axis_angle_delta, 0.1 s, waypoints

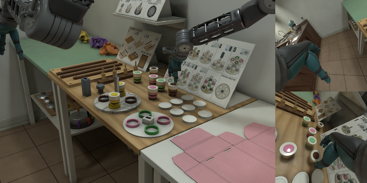R 213 -383 94, -1 0 -100, 58 -82 0, 68, tips 15 5 124, 24 89 126, 7 88 125, -10 40 66. L 632 148 282, 0 0 -100, -100 0 0, 96, tips 15 12 123, 21 -106 124, 4 -106 125, -13 -107 122. Base. Camera -246 750 551, 46 -79 -40, -87 -50 -1

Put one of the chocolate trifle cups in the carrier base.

right position: 0.1 0.1 -2.7; rotation: 0.86 -0.20 0.47 0.6; gripper: 5.8; thumb: 0.0 0.6 0.0; index: 0.0 -0.4 0.0; middle: 0.0 -0.5 0.0; ring: 0.0 0.0 -0.1
left position: 0.0 0.0 0.0
base: 0.0 0.0 0.0
